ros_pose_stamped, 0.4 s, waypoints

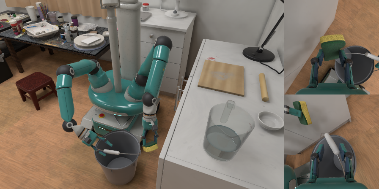R 533 170 368, -9 81 -57, 84 -25 -48, 46. L 445 386 430, 36 17 -92, 53 -85 5, 46. Camera 1038 575 1254, -72 -29 -63, -37 93 0
right_pose: {position: {x: 0.5329, y: 0.1697, z: 0.3677}, orientation: {x: -0.769, y: -0.442, z: -0.187, w: 0.422}}
right_gripper: {position: 0.0462}
left_pose: {position: {x: 0.4450, y: 0.3858, z: 0.4302}, orientation: {x: -0.941, y: -0.272, z: -0.201, w: 0.034}}
left_gripper: {position: 0.0461}

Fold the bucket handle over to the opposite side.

right_pose: {position: {x: 0.4792, y: 0.1554, z: 0.3905}, orientation: {x: -0.658, y: -0.596, z: -0.251, w: 0.387}}
left_pose: {position: {x: 0.4450, y: 0.3858, z: 0.4303}, orientation: {x: -0.940, y: -0.272, z: -0.201, w: 0.034}}
left_gripper: {position: 0.0455}
